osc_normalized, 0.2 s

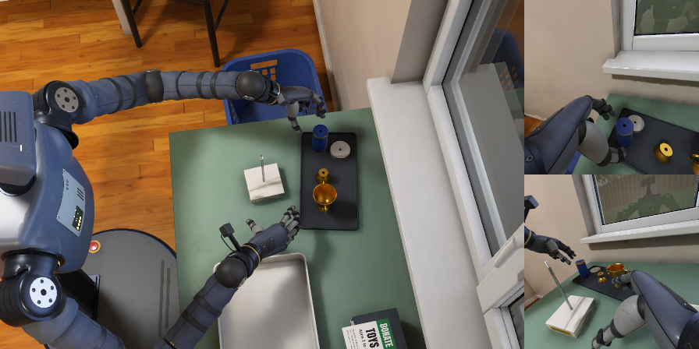R 564 44 83, -1 77 -63, 97 16 18, 96, tips 15 -12 123, 21 106 124, 4 106 125, -13 107 122, -28 104 102. L 678 302 122, 32 -39 -87, -77 -64 0, 61, tips 15 -9 124, 24 -85 125, 6 -85 125, -10 -40 66, -22 -39 60. Base. Camera 590 -575 1607, -3 44 -90, 100 -3 -4

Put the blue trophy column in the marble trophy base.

[0.000, 0.000, 0.000, 0.000, 0.000, 0.000, -1.00, 0.000, 0.000, 0.000, 0.000, 0.000, 0.000, 0.000, 0.000, 0.000, 0.000, 0.000, 0.000, 0.000, 0.000, 0.000, 0.021, 0.035, -0.001, 0.000, 0.000, 0.000, -0.28, 0.000, 0.000, 0.000, 0.000, 0.000, 0.000, 0.000, 0.000, 0.000, 0.000, 0.000, 0.000, 0.000, 0.000, 0.000, 0.000, 0.000, 0.000]
